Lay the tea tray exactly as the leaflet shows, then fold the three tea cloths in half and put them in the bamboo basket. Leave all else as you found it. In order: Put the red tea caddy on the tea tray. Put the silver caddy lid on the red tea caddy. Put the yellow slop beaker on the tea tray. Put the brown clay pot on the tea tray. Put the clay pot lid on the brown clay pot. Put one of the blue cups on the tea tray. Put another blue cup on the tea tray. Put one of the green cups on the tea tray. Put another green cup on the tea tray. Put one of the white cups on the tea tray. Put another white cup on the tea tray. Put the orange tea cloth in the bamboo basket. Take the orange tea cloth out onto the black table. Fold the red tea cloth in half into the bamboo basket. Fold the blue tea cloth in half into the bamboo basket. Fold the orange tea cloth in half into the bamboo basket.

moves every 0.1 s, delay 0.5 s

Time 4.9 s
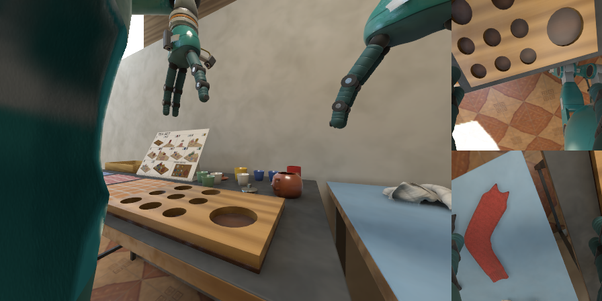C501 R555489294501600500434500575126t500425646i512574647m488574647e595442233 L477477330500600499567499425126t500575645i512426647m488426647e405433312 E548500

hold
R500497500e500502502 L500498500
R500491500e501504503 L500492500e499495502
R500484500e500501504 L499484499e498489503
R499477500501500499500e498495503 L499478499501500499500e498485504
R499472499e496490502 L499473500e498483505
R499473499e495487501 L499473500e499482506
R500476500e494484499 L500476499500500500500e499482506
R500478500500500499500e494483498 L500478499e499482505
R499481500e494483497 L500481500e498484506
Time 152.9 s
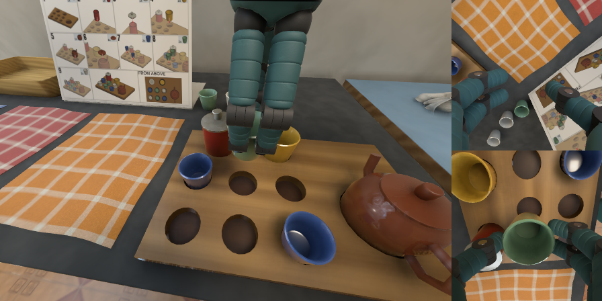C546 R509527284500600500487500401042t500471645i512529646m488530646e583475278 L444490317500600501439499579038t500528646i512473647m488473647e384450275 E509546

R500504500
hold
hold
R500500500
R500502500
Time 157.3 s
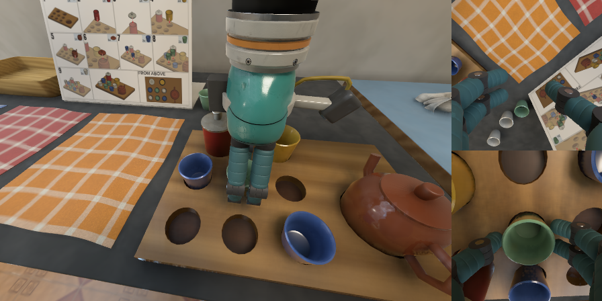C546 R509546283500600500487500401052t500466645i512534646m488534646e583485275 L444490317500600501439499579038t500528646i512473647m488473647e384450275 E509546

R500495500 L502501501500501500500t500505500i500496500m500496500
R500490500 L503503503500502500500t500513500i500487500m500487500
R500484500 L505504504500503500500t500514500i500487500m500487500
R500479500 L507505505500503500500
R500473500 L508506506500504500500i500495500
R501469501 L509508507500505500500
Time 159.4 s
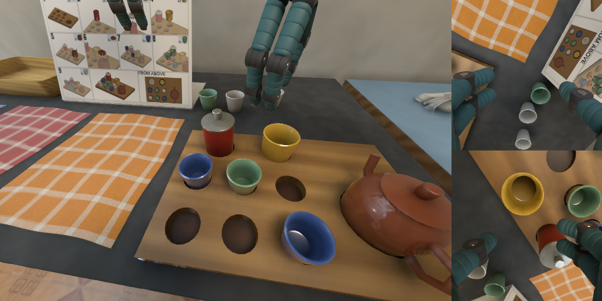C546 R521523306497600505439502421061t500460645i512538646m488539646e591472275 L466507335500600500478500598066t500542646i512459647m488460647e405461292 E509546

R513500525502517501500 L514514511501509500500
R513500525502516501500 L513514510501507500500
R512500524501516501500 L513515509500505500500
R512501524501516501500 L512515508500504500500
R512501524502516501500 L511514508501503500500
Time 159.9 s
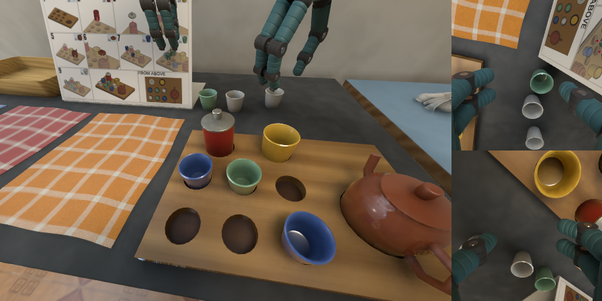C546 R528523320497600508417502444061t500460645i512538646m488539646e592472275 L476516342500600499498501600066t500542646i512459647m488460647e418465296 E509546

R510502522502515501500 L509514507501502500500
R508504520501513501500 L508514506500502500500
R506508521501509501500 L507513505500502500500
R504511522501505500500 L506511504500502500500
R501513521 L505510503
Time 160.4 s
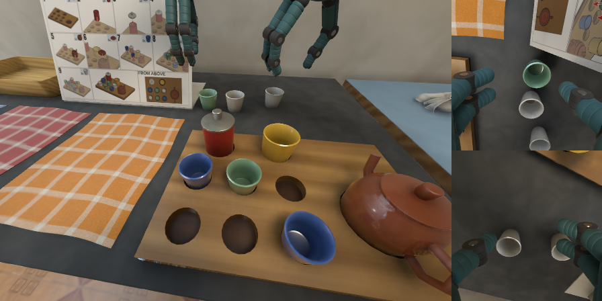C546 R535523334498599511404501473061t500460645i512538646m488539646e589472276 L483524348500600500508500600066t500542646i512459647m488460647e426469298 E509546

R499514518 L505509503500501500500
R498513515 L504508503
R499511512 L504506503500501500500
R499508509 L503505502
R499505506 L502503501
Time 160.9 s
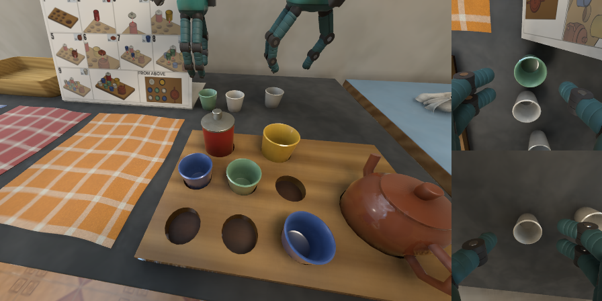C546 R538528345499599512401500487061t500460645i512538646m488539646e582473278 L487531350500600500511500599066t500542646i512459647m488460647e432471299 E509546

R499502503
L500501500
hold
hold
L500504500
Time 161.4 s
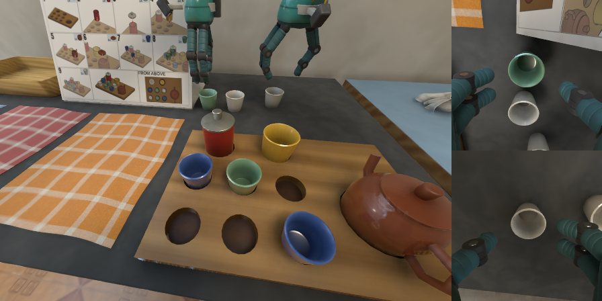C546 R537533351499599512401501487061t500460645i512538646m488539646e575475280 L489534351500600500513500599066t500542646i512459647m488460647e436473299 E509546

L500509500501501500500
L500514500
L500516500
L500516500
L500516500
L500516500
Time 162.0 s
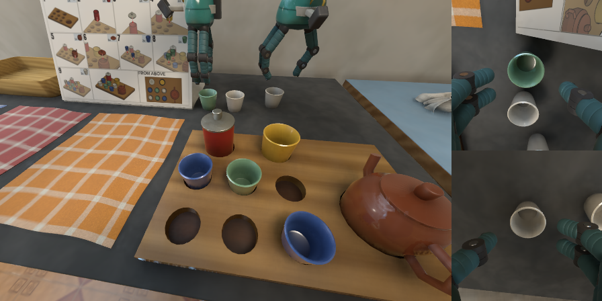C546 R537533352499599513401501487061t500460645i512538646m488539646e575475280 L489535351500600500513500599066t500542646i512459647m488460647e435474298 E509546

L500514500
L500509500
L500506500
L500503500
hold
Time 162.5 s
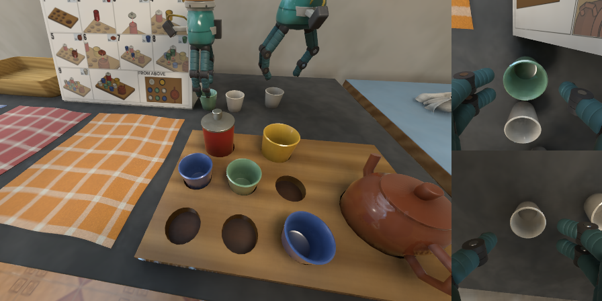C546 R537533352499599513401501487061t500460645i512538646m488539646e575475280 L489544351500600500513500599066t500542646i512459647m488460647e437478298 E509546

hold
Lt500496500i500504500m500504500
Lt500495500i500505500m500505500
Li500505500
Lt500495500i500505500m500505500
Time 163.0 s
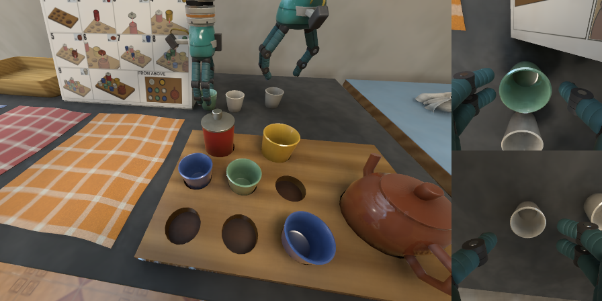C546 R537533352499599513401501487061t500460645i512538646m488539646e575475280 L489548351500600501513499599066t500542646i512459647m488460647e437480297 E509546

Lt500495500i500505500m500505500
Lt500495500i500505500m500505500
Lt500495500i500505500m500506500
Lt500494500i500505500m500506500
Lt500494500i500505500m500506500
Lt500499500i500505500m500501500
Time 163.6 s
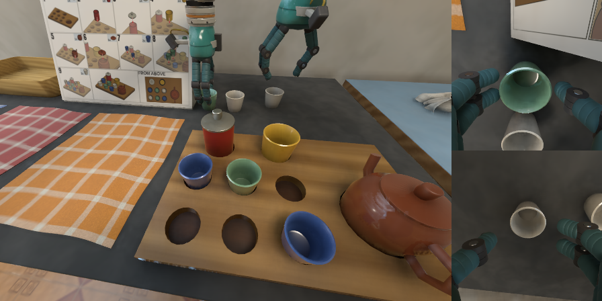C546 R537533352499599513401501487061t500460645i512538646m488539646e575475280 L489548351500600501513499599053t500536646i512466647m488466647e437480297 E509546

Li500502500
Lt500494498i500503499m500505498
Lt500489497i500505498m500508498
Lt500486496i500508498m500510497
Lm500510498
hold
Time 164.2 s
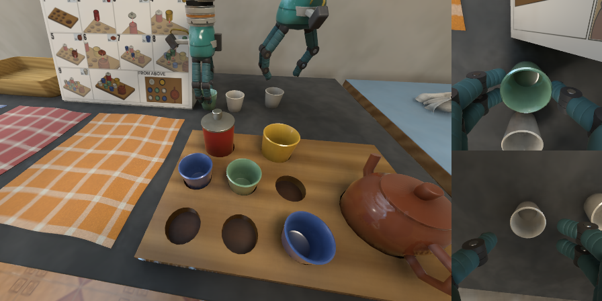C546 R537533352499599513401501487061t500460645i512538646m488539646e575475280 L489548351500600501513499599044t500532646i512472647m488470647e437480297 E509546

hold
E492500
E470500
E438500
E405500
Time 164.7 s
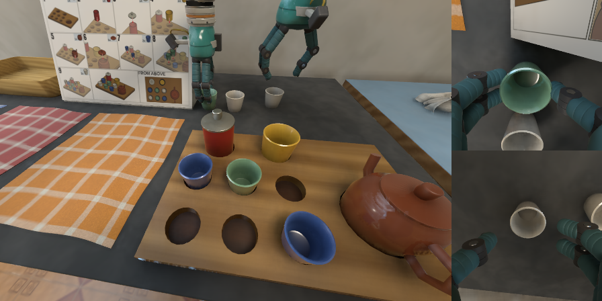C546 R537533352499599513401501487061t500460645i512538646m488539646e575475280 L489548351500600501513499599041t500530645i512472646m488471647e437480297 E509546

E379500
E366500
E369500
E387500
E417500
E452500
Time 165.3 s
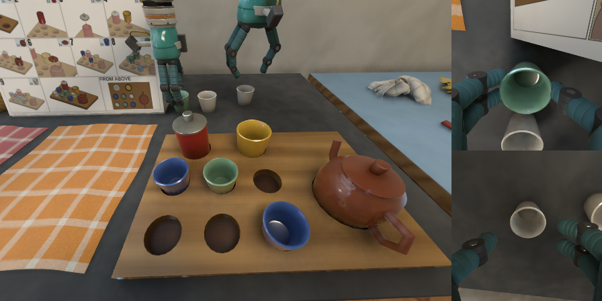C545 R514533359497599512404501472061t500460645i512538646m488539646e563474294 L466547351500600501498499600041t500530645i512472646m488471647e423479290 E492546

hold
hold
hold
hold
hold
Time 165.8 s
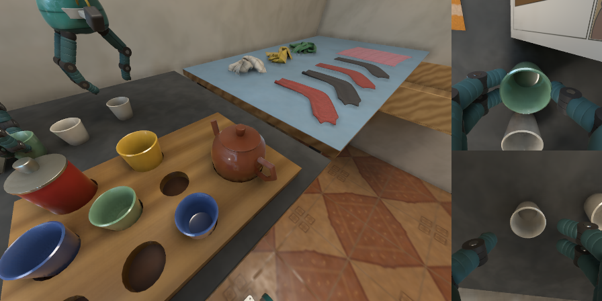C545 R435534341490599508441501419061t500460645i512538646m488539646e514475319 L402549305499600500437499578041t500530645i512472646m488471647e406480231 E457546

hold
L500496500
L501491499
R500500500 L501484499
L501480499
L501474498
L502469497
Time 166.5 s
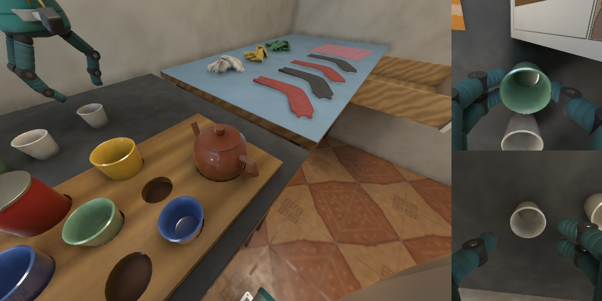C545 R423534332489599507451501413061t500460645i512538646m488539646e503475320 L394548293499600500429499570041t500530645i512472646m488471647e406480220 E454546

L504464497500500499500
L507462495500501499500
L517468489500505500500
L527476483500509500500
L534487479500511500500
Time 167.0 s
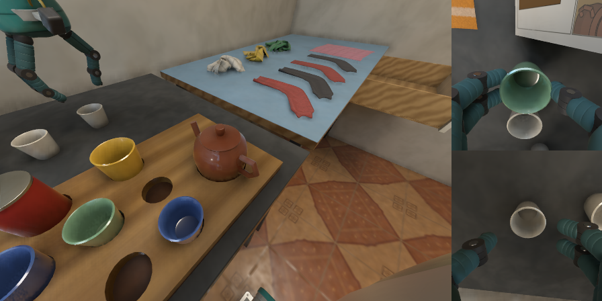C545 R423534332489599507451501413061t500460645i512538646m488539646e503475320 L395538292499600500429499570041t500530645i512472646m488471647e404474217 E454546

L537495477499512500500
L539499476499513499500
L539499477500513499500
L539500477500513499500
L539500477499513499500
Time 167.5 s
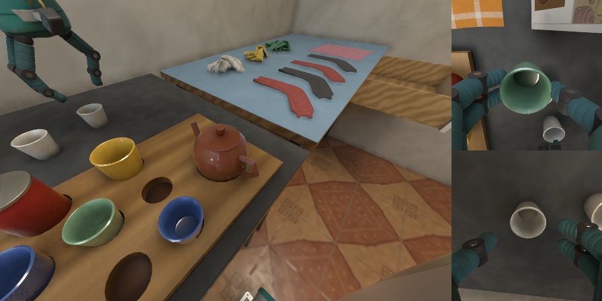C545 R423534332489599507451501413061t500460645i512538646m488539646e503475320 L404521286499600501435499576041t500530645i512472646m488471647e399468210 E454546

L539500477499513500500
L539501479500513500500
L540503481500512499500
L542506483499511499500
L542508486499511499500
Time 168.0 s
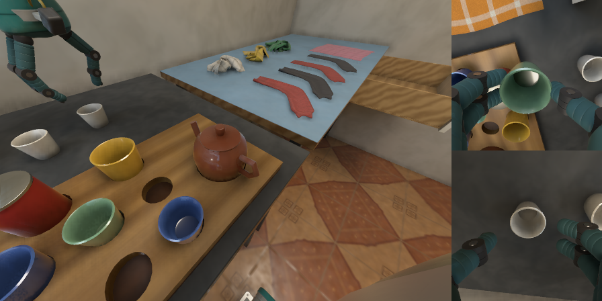C545 R423534332489599507451501413061t500460645i512538646m488539646e503475320 L425520273500600501456499590041t500530645i512472646m488471647e396469203 E454546

L541509489499510500500
L539509491500509500500
L536509492500509500500
L531510493500508499500
L527510494500507499500
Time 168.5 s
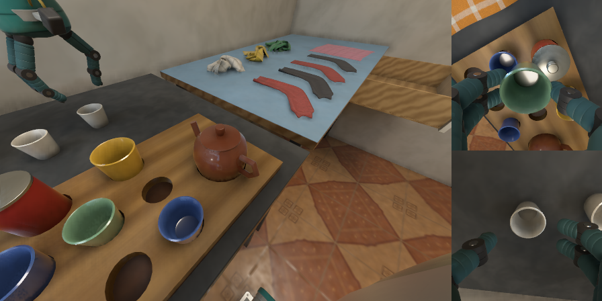C545 R423534332489599507451501413061t500460645i512538646m488539646e503475320 L448522262500600501478500598041t500530645i512472646m488471647e398472207 E454546

L522512495500505500500
L517514497500503500500
L510515498
L505514499
L503511499
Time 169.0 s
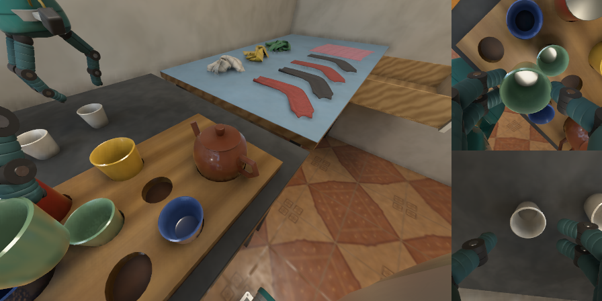C545 R423534332489599507451501413061t500460645i512538646m488539646e503475320 L467527257500600500495500600041t500530645i512472646m488471647e404477218 E454546

L502508499
hold
hold
hold
L499501501
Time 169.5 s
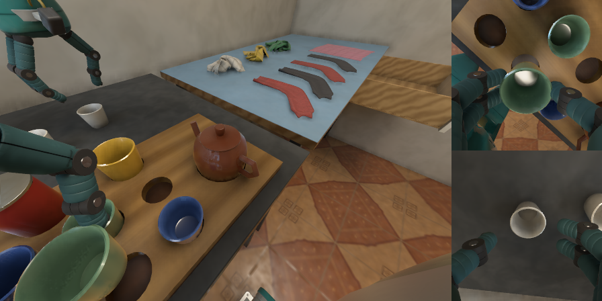C545 R423534332489599507451501413061t500460645i512538646m488539646e503475320 L474534255500600500499500600041t500530645i512472646m488471647e407482220 E454546

L500503501
L501504500
L501505500
L501505500t500489498i500509498m500511498
L501505500
